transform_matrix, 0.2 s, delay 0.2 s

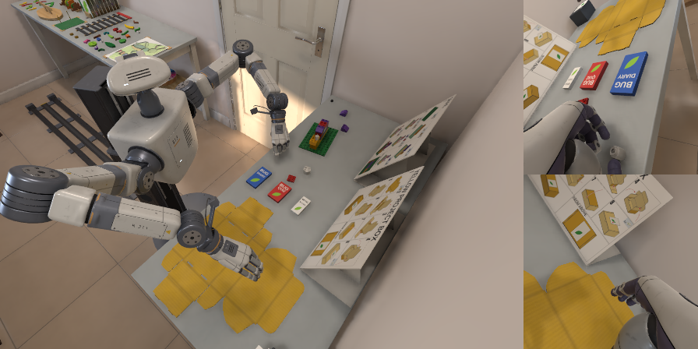R 463 -377 130, 0 0 -100, 100 0 0, 96, tips 15 -12 123, 21 106 124, 4 106 125, -13 107 122, -28 104 102. L 453 190 21, 0 0 -100, -32 95 0, 16, tips 17 -25 106, 17 -68 107, 6 -43 74, -10 -40 66, -21 -39 59. Base. Camera 614 -660 930, -16 61 -78, 97 24 -2
right matrix: -0.001 1.000 -0.001 0.463 1.000 0.001 0.002 -0.377 0.002 -0.001 -1.000 0.130; gripper: 0.096; thumb: 0.015 -0.012 0.123; index: 0.021 0.106 0.124; middle: 0.004 0.106 0.125; ring: -0.013 0.107 0.122; little: -0.028 0.104 0.102
left matrix: -0.948 -0.317 0.000 0.453 -0.317 0.948 -0.001 0.190 0.001 -0.001 -1.000 0.021; gripper: 0.016; thumb: 0.017 -0.025 0.106; index: 0.017 -0.068 0.107; middle: 0.006 -0.043 0.074; ring: -0.010 -0.040 0.066; little: -0.021 -0.039 0.059
base: 0.000 0.000 0.000

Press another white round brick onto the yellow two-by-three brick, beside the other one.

left matrix: -0.948 -0.318 -0.001 0.454 -0.318 0.948 -0.001 0.191 0.001 0.000 -1.000 0.007; gripper: 0.009; thumb: 0.017 -0.029 0.106; index: 0.017 -0.062 0.108; middle: 0.006 -0.044 0.074
